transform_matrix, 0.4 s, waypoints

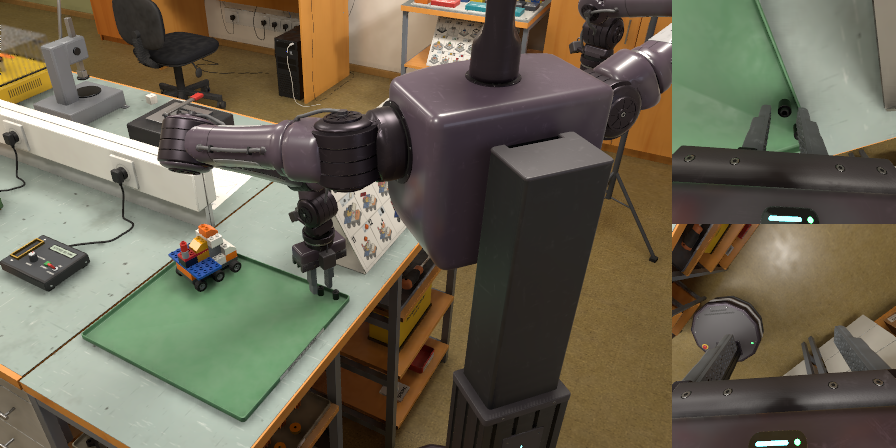R 389 -475 301, 0 0 -100, 0 -100 0, 110. L 343 197 34, 0 0 -100, 22 -98 0, 28. Base. Camera -724 498 970, 78 -25 -57, -32 -95 -3
right matrix: 1.000 0.000 -0.002 0.389 0.000 -1.000 0.002 -0.475 -0.002 -0.002 -1.000 0.301; gripper: 0.110
left matrix: 0.975 0.220 0.003 0.343 0.220 -0.975 0.005 0.197 0.004 -0.004 -1.000 0.034; gripper: 0.028
base: 0.000 0.000 0.000

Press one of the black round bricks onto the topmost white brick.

right matrix: 1.000 0.000 -0.001 0.390 0.000 -1.000 0.000 -0.474 -0.001 0.000 -1.000 0.302
left matrix: 0.976 0.220 0.003 0.342 0.220 -0.976 0.004 0.197 0.004 -0.003 -1.000 0.029; gripper: 0.000
base: 0.000 0.000 -0.001
